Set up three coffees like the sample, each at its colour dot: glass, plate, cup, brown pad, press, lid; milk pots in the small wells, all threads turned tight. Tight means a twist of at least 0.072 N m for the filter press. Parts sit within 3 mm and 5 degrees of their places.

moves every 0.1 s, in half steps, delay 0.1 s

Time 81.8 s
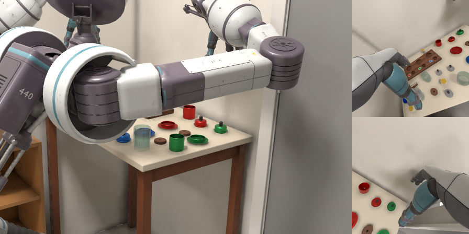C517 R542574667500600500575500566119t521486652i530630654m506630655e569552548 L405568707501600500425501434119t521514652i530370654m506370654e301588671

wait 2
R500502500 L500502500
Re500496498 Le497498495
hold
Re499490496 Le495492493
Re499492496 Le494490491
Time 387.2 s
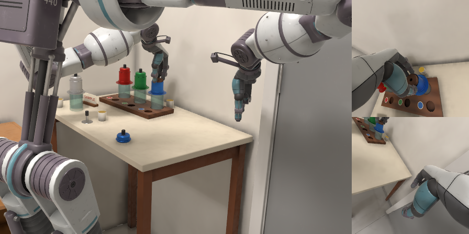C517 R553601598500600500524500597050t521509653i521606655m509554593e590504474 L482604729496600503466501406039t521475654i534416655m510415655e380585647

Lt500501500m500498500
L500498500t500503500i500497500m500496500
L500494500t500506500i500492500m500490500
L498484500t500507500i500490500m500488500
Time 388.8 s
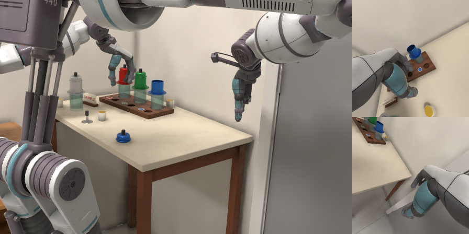C517 R553601598500600500524500597050t521509653i521606655m509554593e590504473 L442605704498600502433500426057t521481654i534404655m509404655e331581633

L407524440496528497500
L409526441496528497500
L411530443496526499500
L420540449496524499500
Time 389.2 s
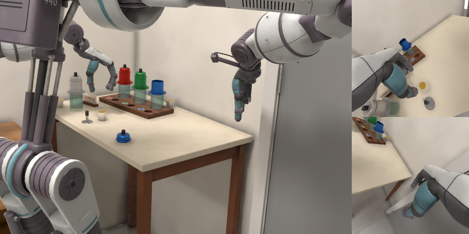C517 R553601598500600500524500597050t521509653i521606655m509554593e590504473 L422610690500600502419501442057t521481654i534404655m509404655e301565620

L430552459496522499500
L456552474496514499500
L479542490498506500500
L496524497
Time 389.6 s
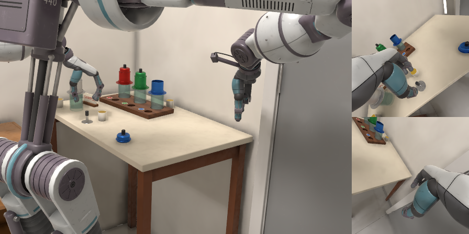C517 R553601598500600500524500597050t521509653i521606655m509554593e590504474 L413619684500600500413500451057t521481654i534404655m509404655e292557615

hold
hold
hold
L500500500
L500506502t500496500i499504500m500504500
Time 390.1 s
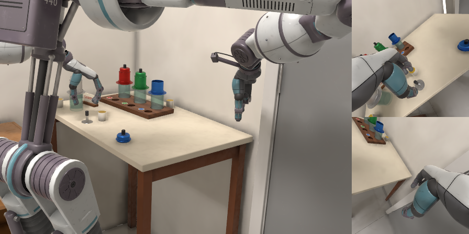C517 R553601598500600500524500597050t521509653i521606655m509554593e590504474 L413621684500600500413500451057t521481654i534404655m509404655e292557614

L500518502t500494500i499506500m500505500
L499530504m500505500
L499538504t500495500i500506500m500505500
L500538502t500495500i500506500m500505500
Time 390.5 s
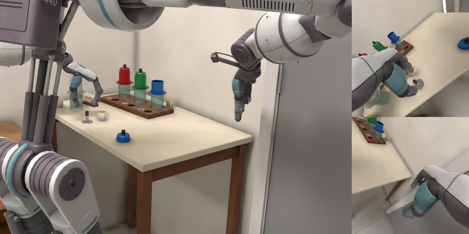C517 R553601598500600500524500597050t521509653i521606655m509554593e590504474 L413624685500600500413500451047t521476654i533409655m509408655e293559613

L500534500t500495500i500506500m500505500e510524490
L500528500t500495500i500506500m500505500
L500520500t500494500i500506500m500505500
L500510500t500494500i500506500m500505500
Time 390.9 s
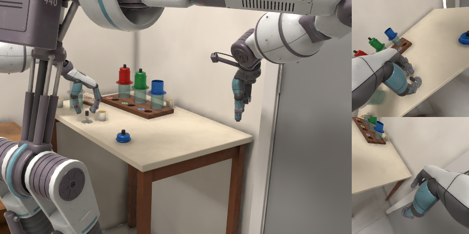C517 R553601598500600500524500597050t521509653i521606655m509554593e590504474 L412631685500600500413500451035t521471654i533416655m509414655e295563612

L500504500t500494500i500506500m500505500
Lt500494500i500506500m500505500
Lt500494500i500506500m500505500
Lt500494500i500506500m500505500
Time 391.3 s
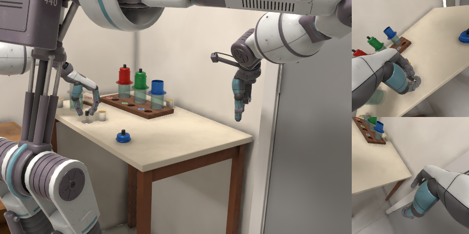C517 R553601598500600500524500597050t521509653i521606655m509554593e590504474 L412632685500600500413500451021t522464654i533423655m509420655e295564611

Lt500494500i500506500m500505500
Lt500494500i500507500m500505500
Lt500494500i500507500m500505500
Lt500499499i500502499m500505500
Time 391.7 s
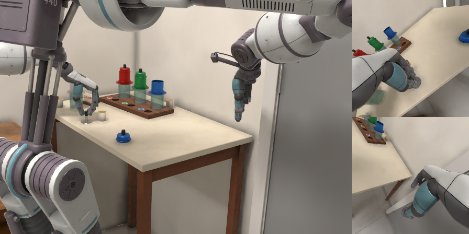C517 R553601598500600500524500597050t521509653i521606655m509554593e590504474 L412632685500600500413500451008t522457654i534430655m509427655e295564611

Lm500506500
Lt500495498i500505498m500501499
Lt501490498i499506499m500501499
Lt501489498i499506499
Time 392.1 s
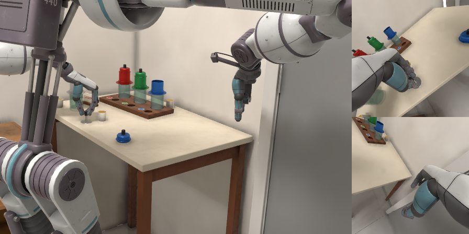C517 R553601598500600500524500597050t521509653i521606655m509554593e590504474 L412632685500600500413500451005t521457653i534433655m509431655e295564611

Lm500502499
Lm500503498
Lm500504498
hold
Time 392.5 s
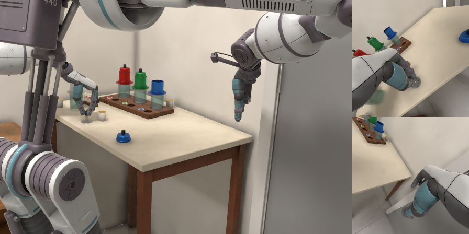C517 R553601598500600500524500597050t521509653i521606655m509554593e590504474 L412632685500600500413500451002t521454654i534434655m509429655e295564611

R500498502t500499500i500501500 L500498500
R497488506 L500484500
R493478515502502502500 L503466505
R480478543508506512500 L509438520500494500500
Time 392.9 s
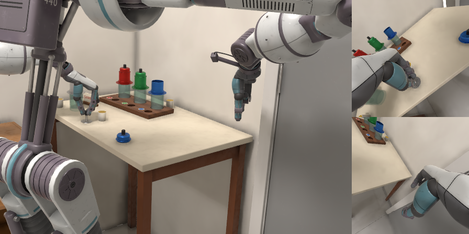C517 R552600598500600500524500597051t521509653i521606655m509554593e590504474 L412631685500600500413500451002t521454654i534434655m509429655e295563611

R466490573515510521500 L516420537500486502500
R458504596517512528500 L525418563500474502500
R455514602517512528500 L534430581500464500500
R455516604519514528500 L540446595500460500500
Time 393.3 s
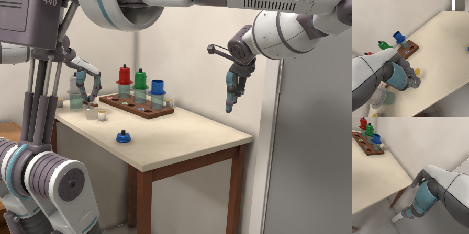C517 R546597611488599508530496595051t521509653i521607655m509554593e593504484 L415617692500600500418500443002t521454654i534434655m509429655e297562617

R453516601521514528500e507538585 L545454600500460500500t502492498i499505498
R451516601521514528500 L551462601502460500500t502491497i499506498m499505497
R451516601521514528500 L557464598502460500500t503490497i498506498
R451520601519516530500 L568468587502458500500
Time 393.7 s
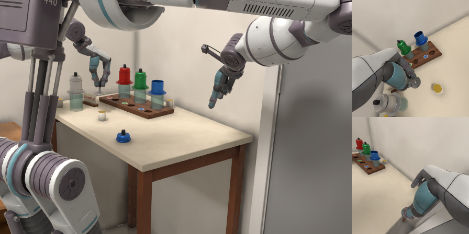C517 R535600632470593522540491591052t521509653i521607655m509554593e595511502 L424607711500600499437499423002t521454654i535435655m509429655e314572628

R453518601521516530500e488578569 L581466578502458500500m500505498
R453516601521514528500e482584566 L595464560504460501500
R454518599521514528500e474594562 L604464543504460503500
R451518601521516528500e467604559 L610466522504460503500
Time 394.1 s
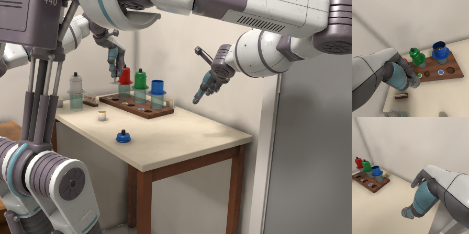C517 R523604656453580538551490585052t521509653i521607655m509554593e591530520 L441599728501600499464499407001t521453653i534435655m509429654e345581642

R451518601521516528500e459610558 L614468509502460500500
R451520601521516528500e449616556 L616470497502460500500
R451520601521516528500e440620552 L615472492502460502500
R449520601521516528500e428624552 L614474490502460502500
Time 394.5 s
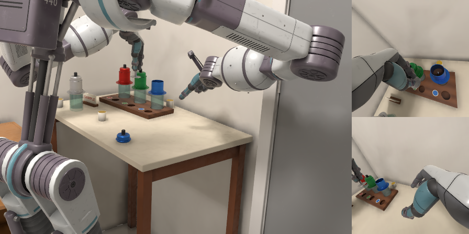C517 R514606674444566550560491579052t521509653i521607655m509554593e585545530 L461593730501600499488499401001t521453653i534435655m509429654e366583648

R449520601521516528500e416624550 L603480490502464502500
R449522601519516528500 L575500491502474500500
R449520601519516528500 L540514495502484500500
R448522598520518526500e378622547 L513518498
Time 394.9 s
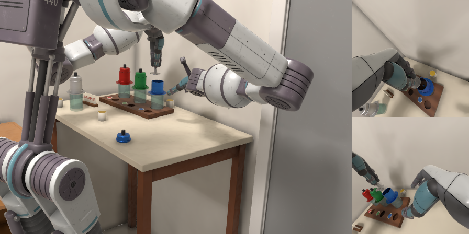C517 R503609695438547563569494572052t521509653i521607655m509554593e570567541 L481589729500600499513499401001t521453653i534435655m509429654e391581651

R449520592520516526500e365620541 Lt502492498i499505498
R463514571515514519500e375600526 Lt502494498i499504498m500504498
R478514545510510514500e404572513 Li499504499
R492508521e446538505
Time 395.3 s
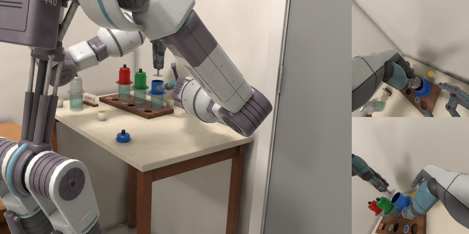C517 R493611714437528573576499565052t521509653i521607655m509554593e546589550 L483591729500600500516500401001t521454653i534435655m509429654e394582650

hold
hold
hold
hold
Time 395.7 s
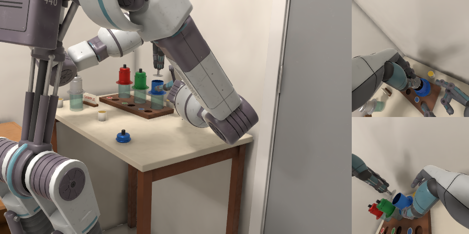C517 R493612716439525575577500563052t521509653i521607655m509554593e540593550 L483591729500600500516500401001t522454653i534435655m509429654e394582650

hold
R500498500
R500498500
hold
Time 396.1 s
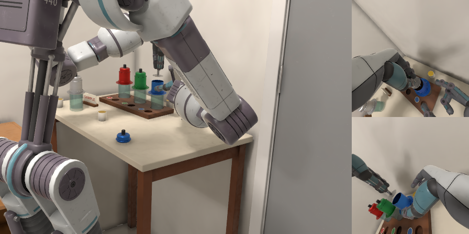C517 R492612716439525575577500563052t521509653i521607655m509554593e540593550 L483591729500600500516500401001t522454653i534435655m509429654e393582650

hold
R493500507t500502500 L496510499501500496500
R485502514t500506500i500497500 L494518497501500492500
R477506524i500493500 L494524497499500492500
R474508530t500505500i500497500 L496522499499500494500
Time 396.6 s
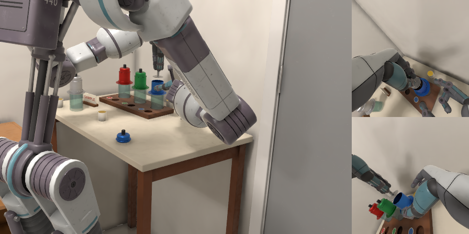C517 R491612717439525575577500563050t521510653i521606655m509554593e538594551 L483593728502600500516500401001t522454653i534435655m509429654e392584649

R472510533t500504500i500497500 L500520502501500496500
R474512532t499500500i500500499 L500518500
R477510528t500503500i500495500m500500499e470502529 L500518500
R482508523t500501500i500499500m499500500e477500524 L500522498
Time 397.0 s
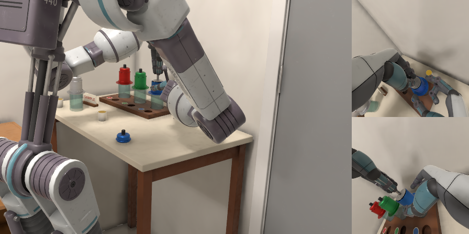C517 R485614724438525575577500564042t521515653i521601655m509554593e531595557 L482597728505600500516499401001t522454653i534435655m509430654e390586647

R487506516i500499500m499500500e485500518 L500526498
R492506509t501506500i501494500m500500499 L498526500
Rt500501500i500499500m501500500 L500524500
Rt500504500i500496500 L500522500
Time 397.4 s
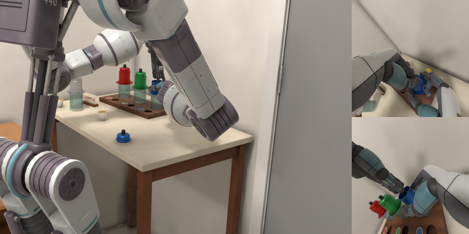C517 R483615727439525575577500563039t521517653i521598655m508554592e528595561 L482602728505600500516499401001t522454653i534435655m509430654e390587645

Rt500498500i500502500m500500501 L500516498
L500506500
Rt500498500i500502500
hold
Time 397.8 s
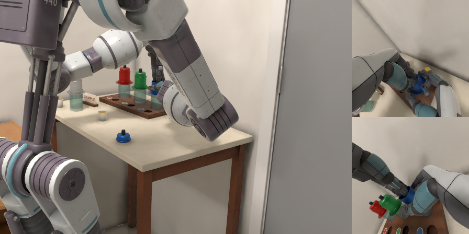C517 R483615728439525575577500563037t522518653i522597655m509554593e528595561 L482605728505600500516500401002t522454653i534435655m509430654e389588644

hold
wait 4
Rt500504500i500496500 L500502500499500504500t501490497i498505498m499505498
Rt500505500i500495500 L500504500499500506500t501489497m499506498
Rt500505500i500495500 L502504498499500508500
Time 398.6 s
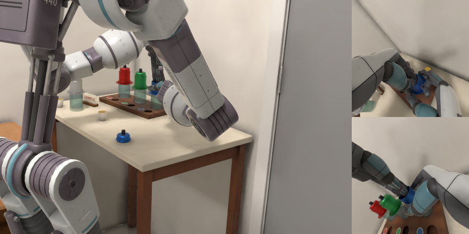C517 R483615727439525575577500563035t521520653i522595655m508554593e528595561 L482605728503600500516500401001t521454653i534435655m508430654e390588645

R500502500t500499500i500495500 L502504498499508508500i499505498
Rt500499500i501495500 L500506500499548506500t502488497i499506498m500506497
Ri501494500 L498506502500592502500t502487496i498507497m500507496e407482520
Rt500503500i500497500 L493506503498614500500t502486495i498507497
